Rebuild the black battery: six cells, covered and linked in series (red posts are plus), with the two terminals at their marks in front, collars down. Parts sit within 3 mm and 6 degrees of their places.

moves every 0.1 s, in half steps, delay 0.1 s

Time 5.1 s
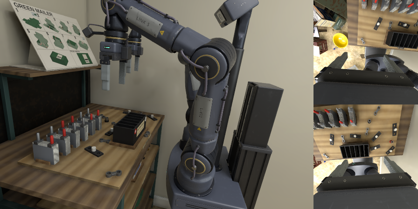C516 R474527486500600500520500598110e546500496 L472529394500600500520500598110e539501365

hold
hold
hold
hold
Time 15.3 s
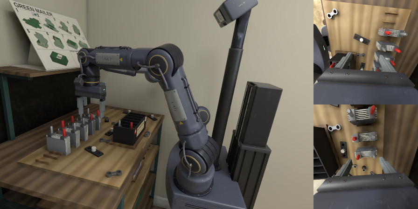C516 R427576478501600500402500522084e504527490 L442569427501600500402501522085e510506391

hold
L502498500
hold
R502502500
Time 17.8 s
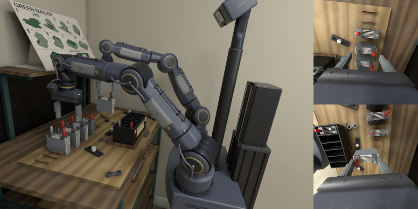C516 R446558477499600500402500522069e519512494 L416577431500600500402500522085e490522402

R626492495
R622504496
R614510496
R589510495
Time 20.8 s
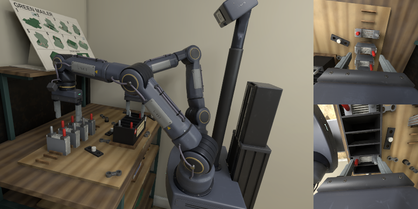C516 R482583476500600500402500522069e550500507 L416577431500600500402500522085e490522402

hold
hold
hold
L502518498
L502536498
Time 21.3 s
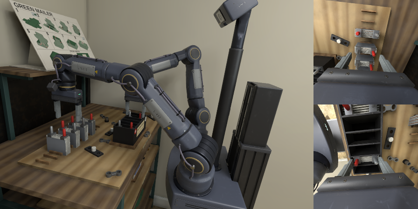C516 R483583476500600500402500522077e550500507 L416577431500600500402500522085e489522402

L502540498
L502528500502500500474
L504514499
hold
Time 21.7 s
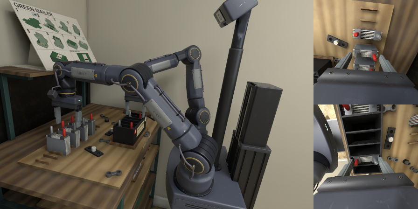C516 R482583476500600500402500522077e550500507 L416583430500600500402500522085e489522402

hold
hold
hold
hold
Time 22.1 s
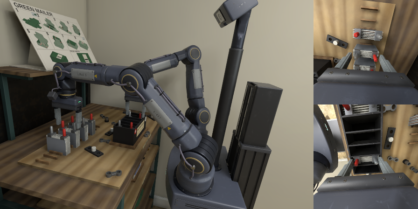C516 R483583476500600500402500522077e550500507 L416584430500600501402500522085e489522401

hold
hold
hold
R502494500 L502494500
R502474500 L502472500
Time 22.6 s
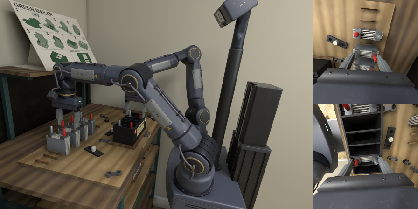C516 R482583476500600500402500522077e550500507 L416584430500600500402500522069e489522401

R503454503500504500500 L506444501
R511458524500516500500 L520406506
R523474550500532500460 L535380511
R537502584500556500460 L560376520
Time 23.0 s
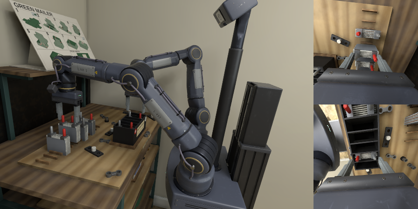C516 R483577477500600500403500526077e553499508 L417575431501600500402501522069e490521402

R545524605500576500460 L579390526
R550540616500590500500 L597408532
R548546617502596500470 L608424534
R548552617502598500500 L618444536
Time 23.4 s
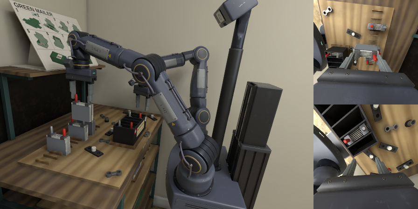C516 R491580497500600499428500569051e565500515 L432553436500600500402500522069e501512402

R550554616500598500500 L627458540
R549554612500592500500 L630480542500500500500
R543552605502580500500 L625502540
R535544585502558500500 L614534535
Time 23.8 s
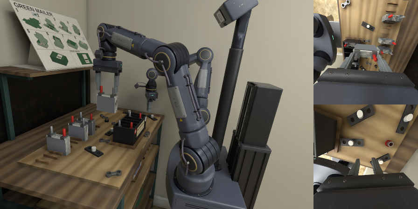C516 R501591521500600499488501599036e572501518 L457545444500600500402500521069e517502396

R525530560502536500500 L596556528
R513514530502516500500 L561562517
L530554508
L508530500
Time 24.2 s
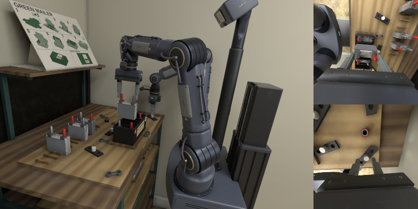C516 R506598535500600500519500598036e572501518 L476555450500600500402500522069e527499390

hold
hold
hold
hold
hold
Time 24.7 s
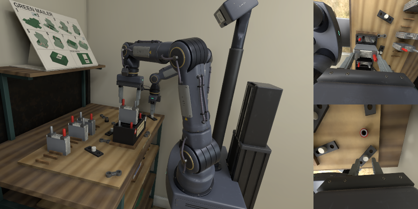C516 R506598535500600500518500598036e572501518 L477560451500600500402500521069e527499390

R501498496
hold
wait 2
L502500498
L502504498
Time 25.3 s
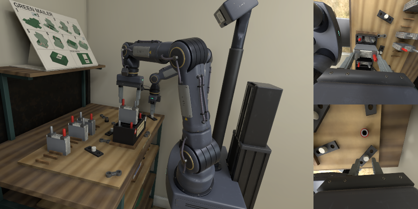C516 R506598534500600500518500598036e572501518 L477560451500600500402500522069e527499390

L502512498
L502516498
hold
L503500497
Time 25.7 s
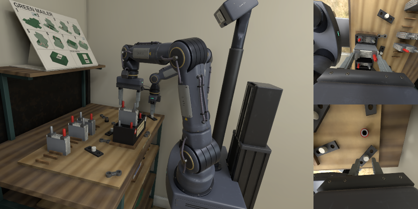C516 R506598534500600500518500598036e572501518 L477562451500600500402500522069e527499390

hold
hold
L502516498
L502542498
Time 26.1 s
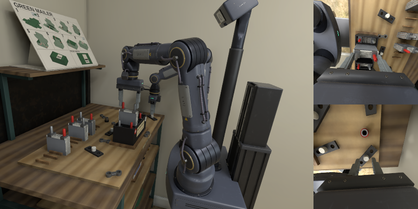C516 R506598534500600500518500598036e572501518 L477563450500600500402500521069e527499390

L502564498
L502568498
L502560498
L502544500
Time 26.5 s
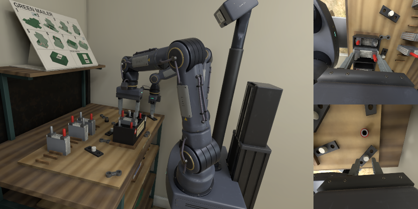C516 R506598534500600500518500598036e572501518 L477576450500600500402500521069e525499391

L502524500
L502516498500500500510
L502506498502500500508
hold
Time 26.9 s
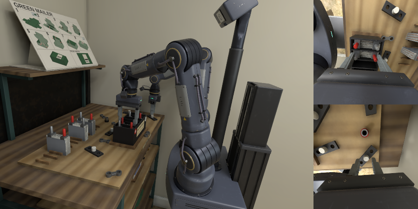C516 R506598535500600500518500598036e572501518 L477583451500600500402500521069e524500392

L503500497500500500500
hold
hold
hold
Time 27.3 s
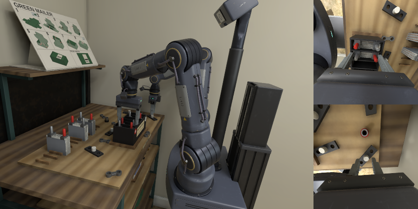C516 R506598534500600500518500598036e572501518 L477583450500600501402500521077e524500392

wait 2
L502478500
L498456498
L483446498
L460450496500500500508
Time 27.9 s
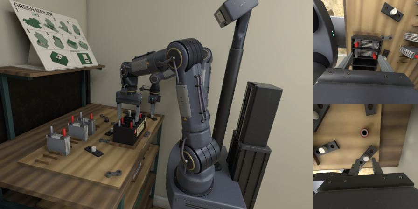C516 R506598534500600500518500598036e572501518 L477578450500600501402500521077e525500392

L427462493
L398474491
L383490490
L377498490
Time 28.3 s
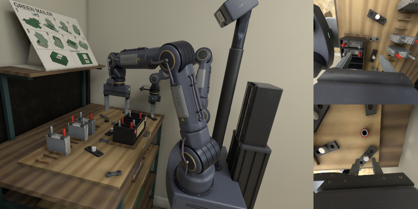C516 R506598535500600500518500598036e572501518 L460571449501600501402500522085e519502396

L379504489e421546540
L381508491e416556539
L385514490
L396518492
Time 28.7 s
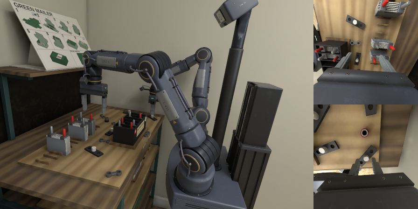C516 R506598535500600500518500598036e572501518 L438572448501600500402501521085e503511404

L421520495
L448520495
L475512497
L493502497498500502500
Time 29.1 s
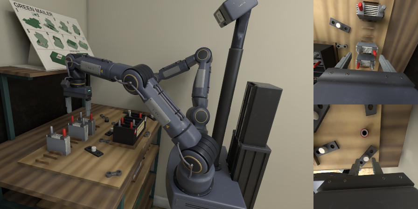C516 R506598535500600500518500598036e572501518 L420577446501600500402501521085e490523410

L502498500
L502498500500500502500
hold
hold
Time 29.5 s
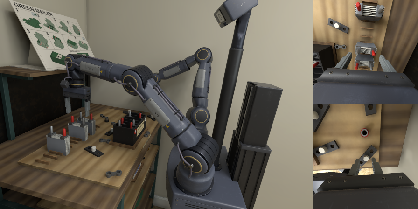C516 R506598535500600500518500598036e572501518 L420577446500600500402500521085e489524411

L503518497
L503536495
L503540495
L502530498500500500474
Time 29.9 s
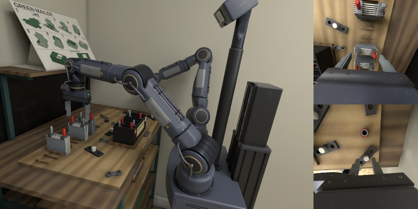C516 R506598534500600500518500598036e572501518 L420582446500600500402500522085e490524410

L502516498
hold
hold
hold
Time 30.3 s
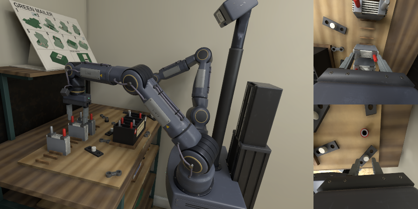C516 R506598535500600500518500598036e572501518 L420585446500600500402500522069e489524410

hold
L502494500
L502474500
L504446499
L513410501
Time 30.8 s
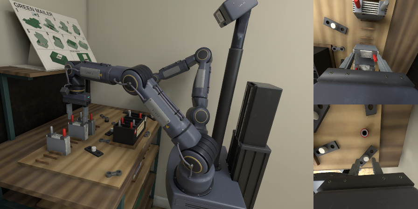C516 R506598534500600500518500598036e572501518 L420584446500600500402500521069e489524410

L524386505
L544380515
L566394521
L590412530
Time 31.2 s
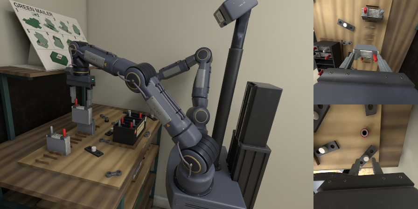C516 R506598534500600500518500598036e572501518 L426561448500600500402500522069e492522412

L607436532
L619462538
L621482539
L623500541
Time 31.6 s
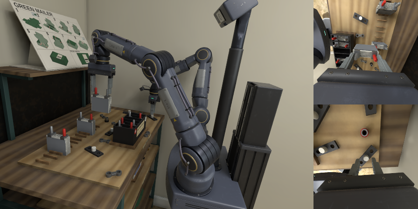C516 R506598535500600500518500598036e572501518 L447550456499600500402500522069e506510409

L623512539
L616524536
L607530532
L579530524
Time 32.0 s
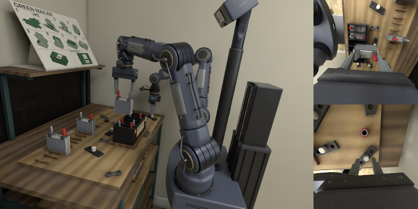C516 R506598535500600500518500598036e572501518 L471554464499600500402499522069e520502404

L554526515
L526514505
hold
hold
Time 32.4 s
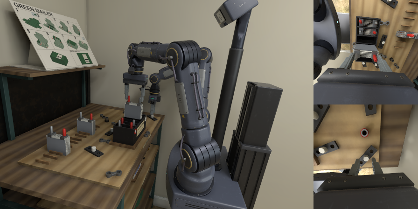C516 R506598535500600500518500598036e572501518 L481560467500600500402500521069e525500402

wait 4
L502496498
hold
hold
hold
L500500498
L499504496
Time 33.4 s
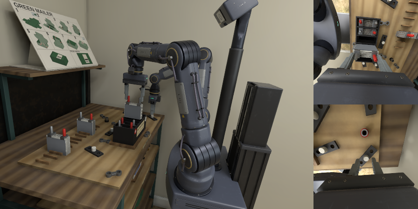C516 R506598535500600500518500598036e572501518 L481560467500600500402500522069e525500402

L501512496
L502514498
L503510497
hold
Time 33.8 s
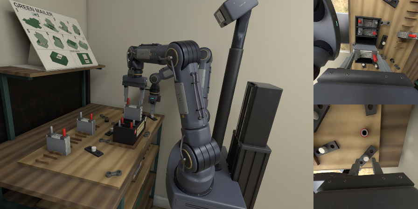C516 R506598535500600500518500598036e572501518 L481563467500600500402500522069e525500402

hold
L502494498
L502498498
L502518498
L502540498
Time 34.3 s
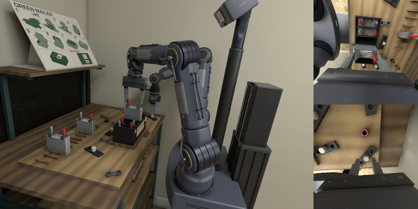C516 R506598535500600500518500598036e572501518 L481564467500600500402500522069e525500402

L502560498e486506503
L502568498
L502562498
L503544497
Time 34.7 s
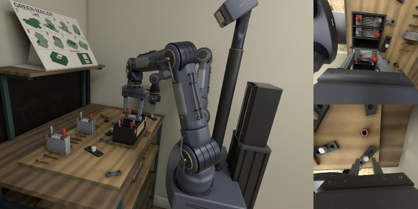C516 R506598535500600500518500598036e572501518 L480578467500600500402500522069e523501403

L502524498
L502516498500498500510
L502506498500498500508
hold
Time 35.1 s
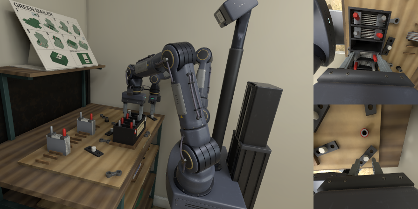C516 R506598535500600500518500598036e572501518 L481583467500600500402500521069e522502404

hold
hold
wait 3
L502476498
L498456498
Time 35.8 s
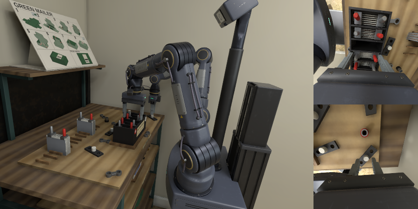C516 R506598535500600500518500598036e572501518 L481583467500600500402500521077e522502404

L483446498
L460452494500502500508
L427462491
L399476489
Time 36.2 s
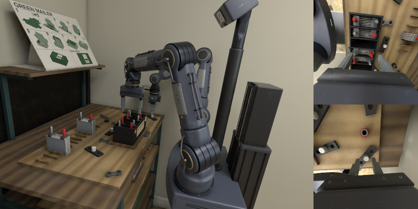C516 R506598535500600500518500598036e572501518 L477574467500600500402500521077e521502404

L383488487
L377496488
L379502487
L381508489
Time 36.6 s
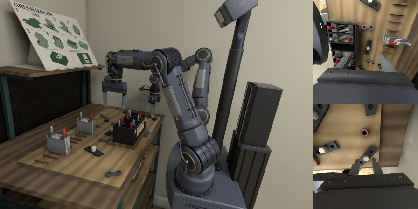C516 R506598535500600500518500598036e572501518 L454571465500600500402500522085e510508410

L387514488
L393518488
L420520491
L448520495
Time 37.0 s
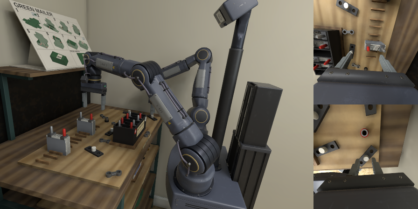C516 R506598535500600500518500598036e572501518 L430574462501600500402501522085e495522418

L477512497
hold
hold
hold
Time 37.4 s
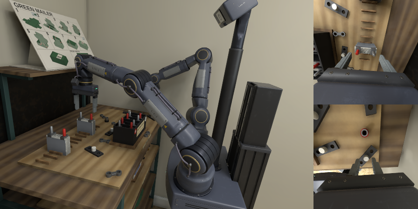C516 R506598535500600500518500598036e572501518 L423577462500600500402500522085e489529421

L502516498
L502534498
L501540496
L501530496500500500474
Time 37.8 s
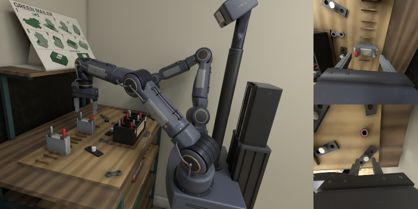C516 R506598535500600500518500598036e572501518 L423580462500600500402500522085e489529420

L503514497
hold
hold
L502500498
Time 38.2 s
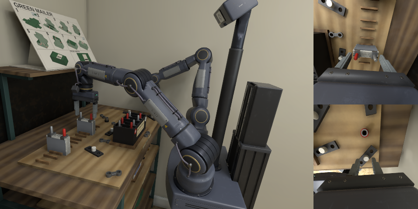C516 R506598535500600500518500598036e572501518 L423584462500600500402500522083e489528419

hold
L502500498
hold
L502496498
L503474497
L510444498
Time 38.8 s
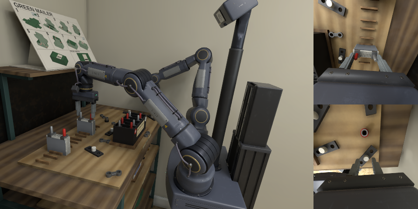C516 R506598535500600500518500598036e572501518 L423584462500600500402500522069e489528420

L532410497
L560392495
L587394494
L603404492
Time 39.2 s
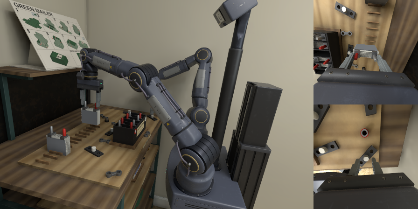C516 R506598535500600500518500598036e572501518 L429570461500600500402500522069e494523418

L613420492
L619430493
L627446491
L629464491
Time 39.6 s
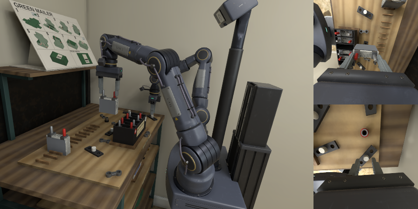C516 R506598535500600500518500598036e572501518 L454552460500600500402500522069e510508410

L621498492e564464437
L597528493
L560548495
L532548497
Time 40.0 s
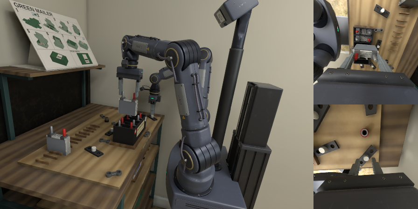C516 R506598534500600500518500598036e572501518 L477554459500600500402500522069e524500398

L510528498
L504508499
hold
hold
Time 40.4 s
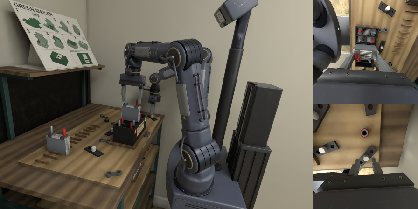C516 R506598535500600500518500598036e572501518 L479560459500600500402500522069e526499396

L502498498
L501502496
L501510496
L502514498
L502510498
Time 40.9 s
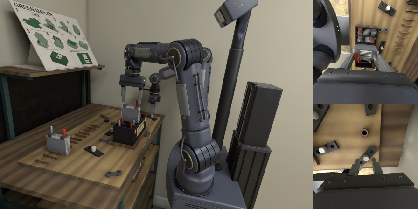C516 R506598535500600500518500598036e572501518 L479561459500600500402500522069e526499396

hold
hold
hold
L502518498
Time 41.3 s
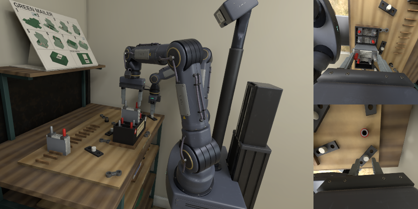C516 R506598535500600500518500598036e572501518 L479563459500600500402500522069e525499396

L502542498502498500500
L502562498
L502566500500500500500
L502560500
